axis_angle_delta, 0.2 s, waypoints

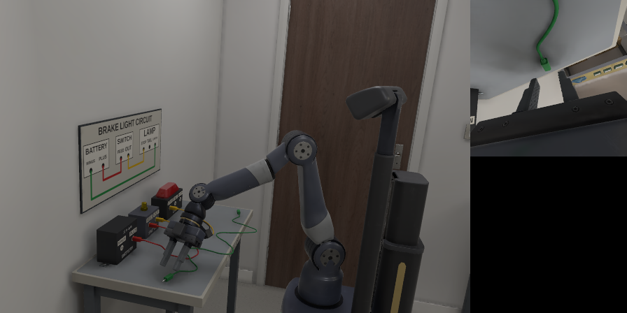R 492 285 895, 18 65 -74, -96 28 1, 36. Base. Camera 100 1249 1461, 22 -95 -22, -97 -24 7

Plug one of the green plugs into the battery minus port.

position: 0.0 0.1 -1.9; rotation: 0.61 -0.29 0.74 0.7
base: 0.0 0.0 0.0
